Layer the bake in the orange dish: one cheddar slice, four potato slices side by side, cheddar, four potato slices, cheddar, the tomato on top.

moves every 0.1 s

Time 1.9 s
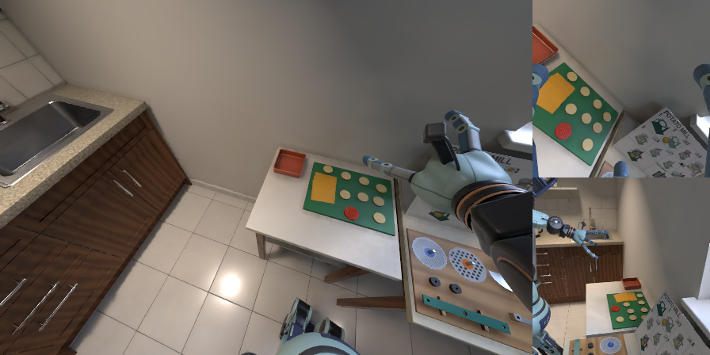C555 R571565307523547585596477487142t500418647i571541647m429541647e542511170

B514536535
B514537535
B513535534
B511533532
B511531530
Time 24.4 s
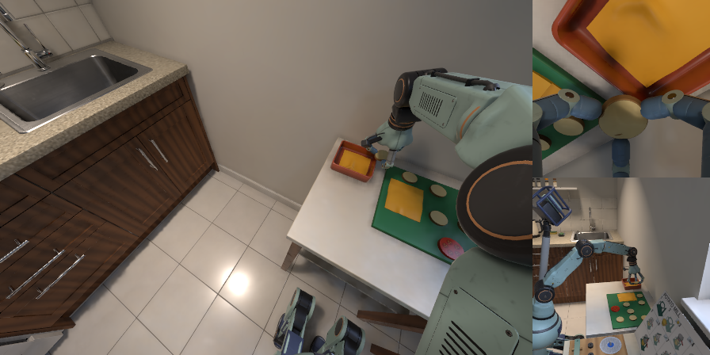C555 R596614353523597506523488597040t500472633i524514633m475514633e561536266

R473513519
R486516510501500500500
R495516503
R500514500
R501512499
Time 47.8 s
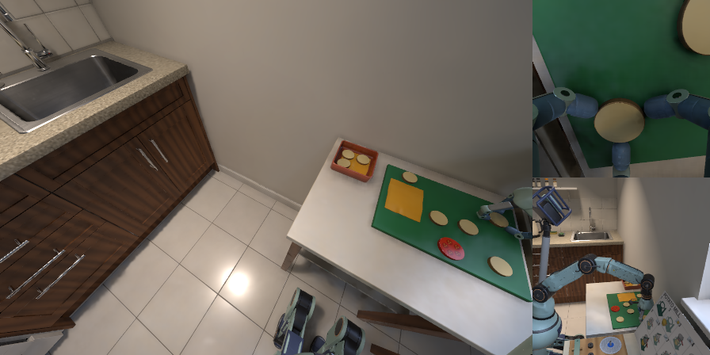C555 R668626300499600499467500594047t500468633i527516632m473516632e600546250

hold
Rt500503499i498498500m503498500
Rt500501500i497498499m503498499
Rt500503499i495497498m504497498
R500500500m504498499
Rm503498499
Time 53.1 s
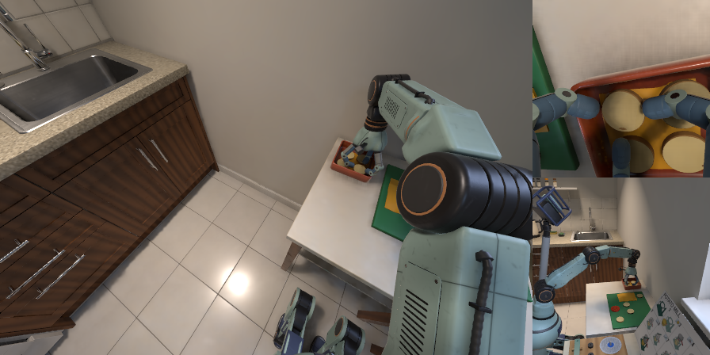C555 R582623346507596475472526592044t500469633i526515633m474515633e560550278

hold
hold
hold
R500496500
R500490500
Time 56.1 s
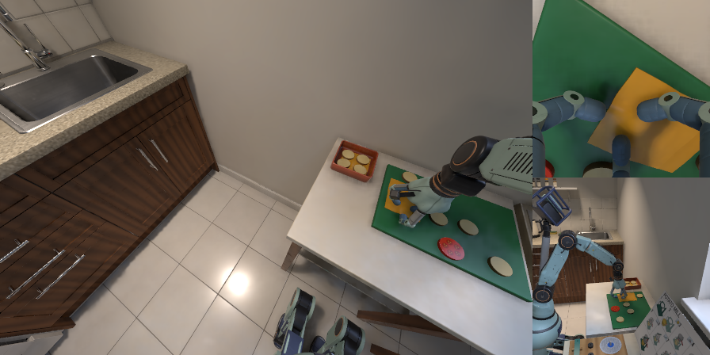C555 R602625307504600506549493587033t500476633i521512632m478513632e563516239

Rt500501499i497498499m503498499
Rt500500501i501500501m500500501
hold
Ri502501501
Rt500506500i496498501m504497501
R500502500499500501500t500512500i490494500m510494500
R500502501498500501500t500512500m510494500
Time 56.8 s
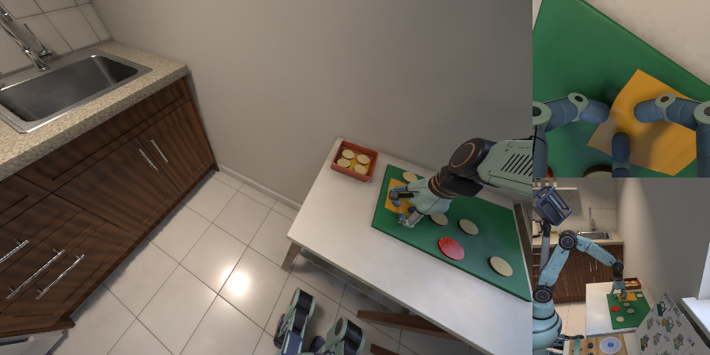C555 R602626307504600506549493587023t500481633i518510633m482510633e563516239

Rt500501499i497498498m503498498
R500502500t500502497i494497496m506497496
Rt500505496i492496495m508496495
R500501500499500501500
Rt500503499m505498498
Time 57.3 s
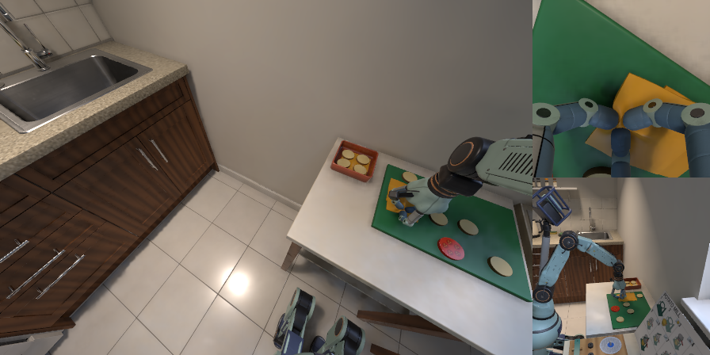C555 R602626307503600504549495587005t500489630i509505629m491505630e564517240

Rt500502499m504498498
Ri496498498
Rt500503499
Rm504498498
R500501500i495498498
hold
Rt500503499i495497498m505497498
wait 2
R501497501
R501493502t500503499m504498498
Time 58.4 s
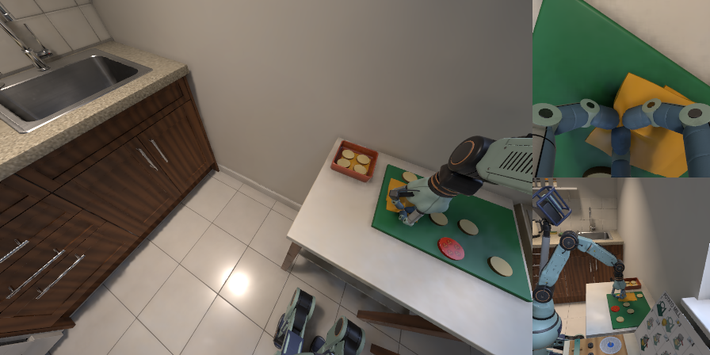C555 R602626307502600504549495587004t500489631i509505631m491505631e564517240

R501489502503500498500i496498498
R502484503507501495500t500502499m503499498
R502475504513501492500i496498498
R502468505519500489500
R502464505522500488500i497498498
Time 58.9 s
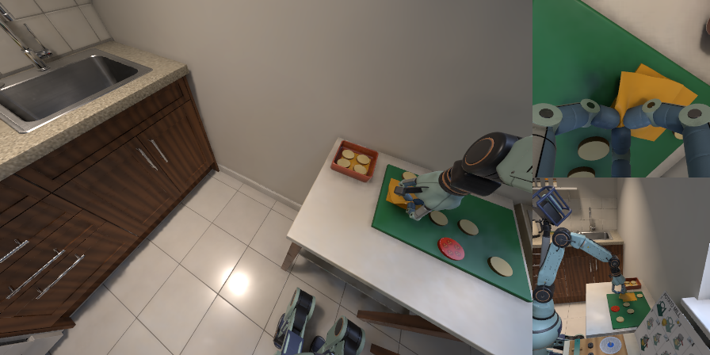C555 R603615309514597522548474584004t500490631i509505632m492505631e558511230

R502461508524501488500m502499499
R498463515522501490500
R492467524519500493500
R483478534513499499500
R477489540506499505500
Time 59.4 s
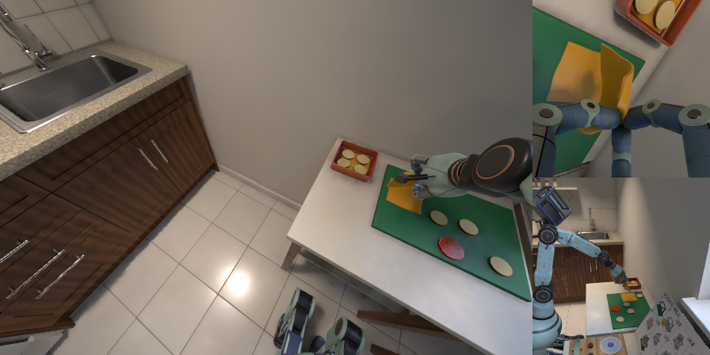C555 R601597321527580554543440568003t500490631i508505632m492505631e551507217

R473497545497499509500
R472500547488499512500
R472501548480500513500
R473501546475501512500
R477501539475501510500
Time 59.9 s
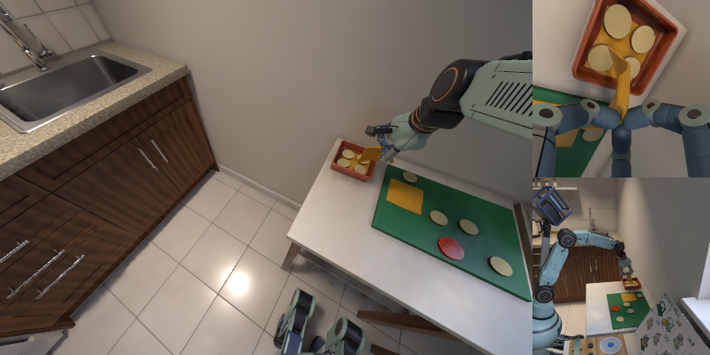C555 R587596343511593536552464578003t500490631i508505632m492505631e558517244

R481500532476501508500
R487500522480500506500
R492501514486500504500
R496499506493500502500
R499499502
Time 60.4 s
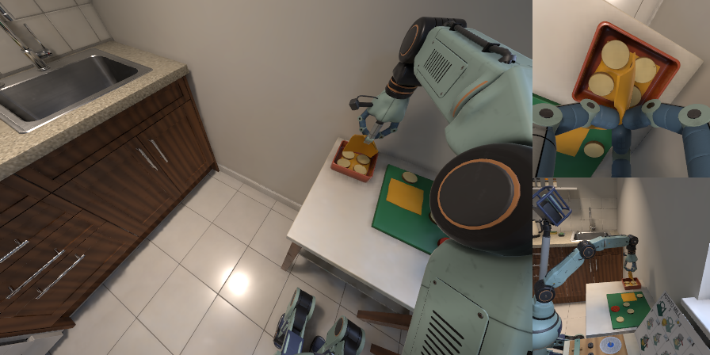C555 R579597354500600501555500584003t500489631i508505631m492505631e560539270

hold
hold
hold
hold
hold
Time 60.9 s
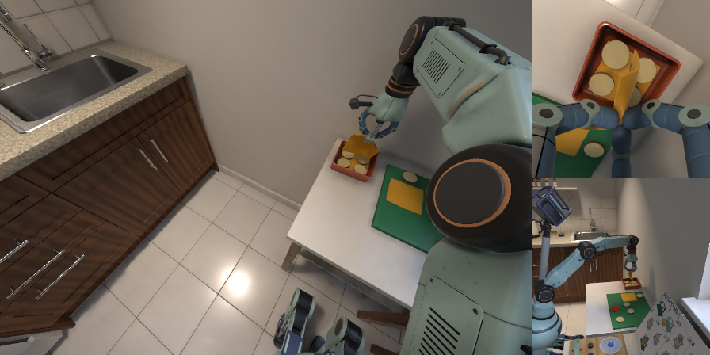C555 R579597355500600500555500584003t500489631i508505631m492505631e560540270

hold
hold
hold
hold
hold
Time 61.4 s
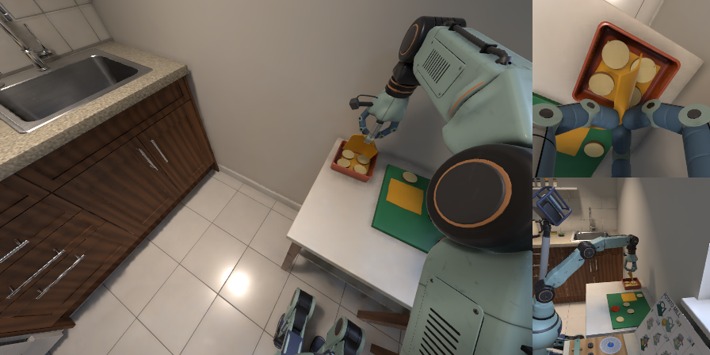C555 R579597355500600500555500584003t500489631i508505631m492505631e560540270

hold
hold
R501505503
R503511506
R506519511
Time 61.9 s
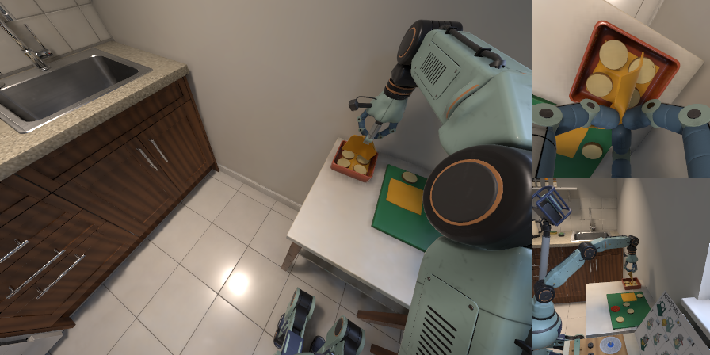C555 R579599356500600500555500584003t500489631i508505631m492505631e560541272

R506524512500501500500
R501526504
R496523494
R493519488
R493518486
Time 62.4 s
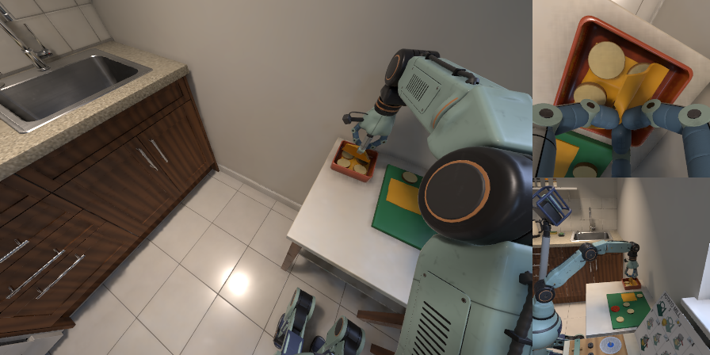C555 R579611356500600500556501583003t500489631i508505631m492505631e561542272

R493517488
R494516489
R496514492
R497511494
R498506496
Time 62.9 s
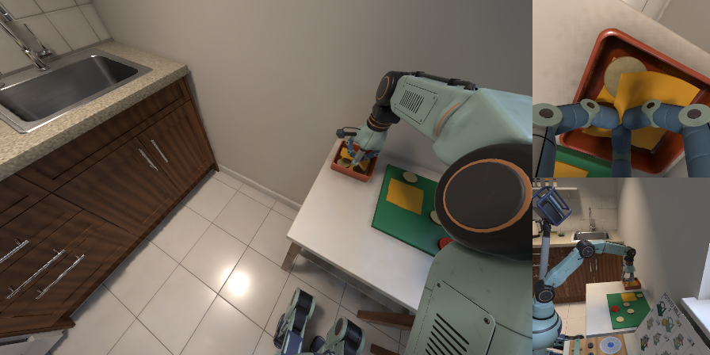C555 R576620351500600500555500583003t500489631i508505631m492505631e560537268

hold
hold
hold
Rt500499500i500500499m499500500
Rt500491501i508504501m492505501
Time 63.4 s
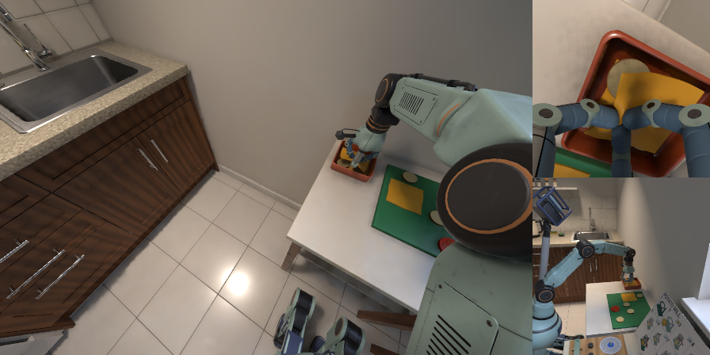C555 R576620351500600500555500583005t500488632i509505631m492505631e560537268

Rt500482502i516509502m483510502
Rt500481502i518510501m482511501
Rm487507501
hold
hold
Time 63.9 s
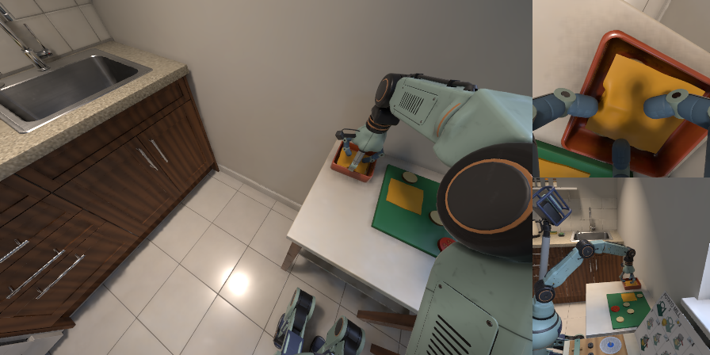C555 R576620351500600500555500583047t500468634i528516632m473515633e560537268

Rt500500499m499501500
hold
R500499500
hold
R500499501
R500496501
R500491500
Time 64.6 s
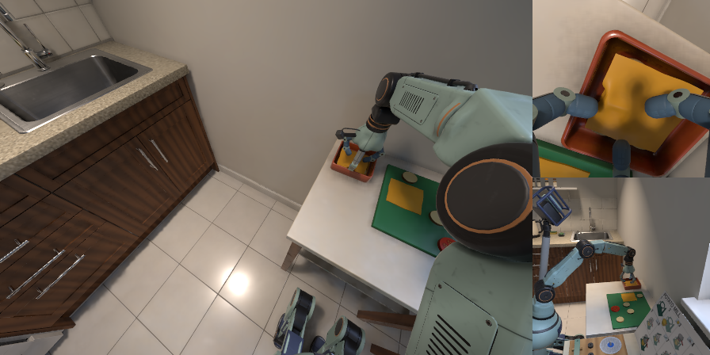C555 R576619351500600500555501583048t500468633i528516632m473516633e560537268

R503483496502500500500
R508475490505500499500
R518476479510499498500
R529485465516497496500
R537494455519496492500
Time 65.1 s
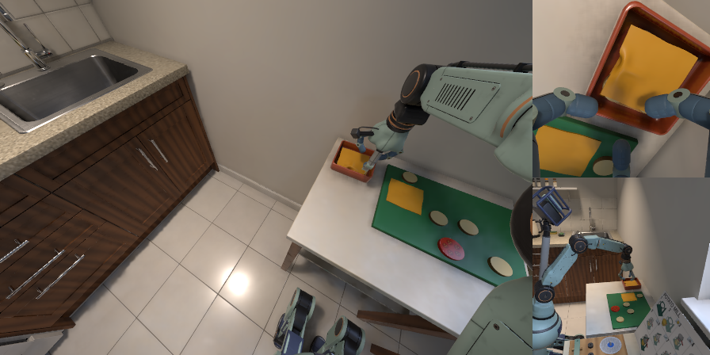C555 R584609342503599514554486583048t500468633i528516632m473516633e560523253

R540498449521496488500
R539501450519496486500
R540501450516496484500
R541501449511496483500
R540501451504497484500
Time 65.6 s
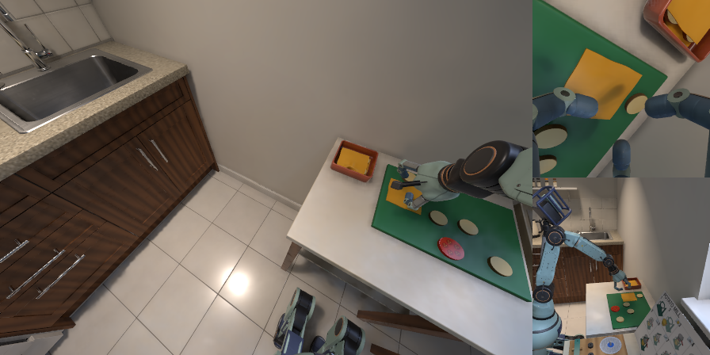C555 R604608319522587545540450577048t500468633i528516632m473516633e554509224

R542501452497498486500
R542501454490498491500
R543501454484498497500
R544500453480497503500
R543502455478497508500
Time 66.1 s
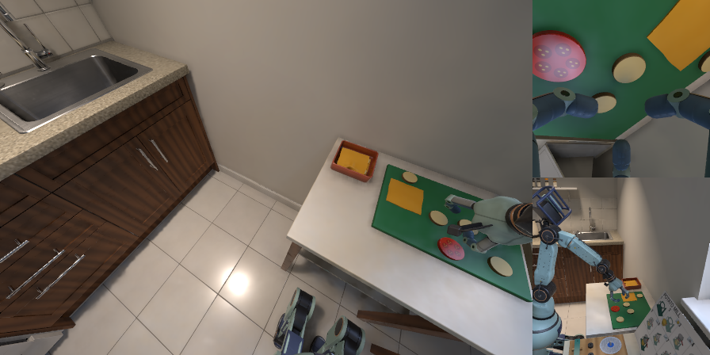C555 R629608290532589532527459587048t500468633i528516632m473516633e554508220

R541507457478497513500
R537514462480497516500
R531521469484497517500
R522522478488498515500
R513517487492499510500
